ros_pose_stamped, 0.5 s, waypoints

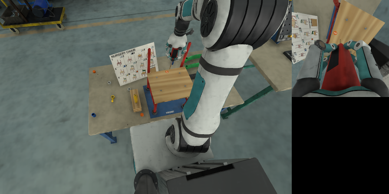R 546 -119 473, 0 0 -100, -84 54 0, 40, tips 0 -27 146, 27 -10 146, 17 23 144, -11 26 145, -24 -5 145. Base. Head -12 62. Camera 4 173 1033, 46 -10 -88, -21 -98 0
pose: {position: {x: 0.5465, y: -0.1187, z: 0.4732}, orientation: {x: -0.482, y: 0.876, z: 0.001, w: 0.001}}
gripper: {position: 0.0400}
thumb: {thumb_x: 0.0000, thumb_y: -0.0269, thumb_z: 0.1458}
index: {index_x: 0.0269, index_y: -0.0096, index_z: 0.1463}
middle: {middle_x: 0.0174, middle_y: 0.0231, middle_z: 0.1445}
ring: {ring_x: -0.0109, ring_y: 0.0260, ring_z: 0.1446}
little: {little_x: -0.0243, little_y: -0.0053, little_z: 0.1451}
base: {forward: 0.0000, left: 0.0000, turn_left: 0.000}
head: {pan: -0.210, tilt: 1.082}

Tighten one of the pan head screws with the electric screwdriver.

pose: {position: {x: 0.5463, y: -0.2032, z: 0.4394}, orientation: {x: -0.363, y: 0.932, z: 0.004, w: -0.001}}
gripper: {position: 0.0251}
thumb: {thumb_x: 0.0000, thumb_y: -0.0023, thumb_z: 0.1317}
index: {index_x: -0.0067, index_y: 0.0018, index_z: 0.1237}
middle: {middle_x: -0.0005, middle_y: -0.0003, middle_z: 0.1273}
ring: {ring_x: 0.0027, ring_y: -0.0029, ring_z: 0.1254}
little: {little_x: 0.0069, little_y: 0.0029, little_z: 0.1238}
base: {forward: -0.0001, left: 0.0000, turn_left: 0.000}
head: {pan: -0.208, tilt: 1.082}
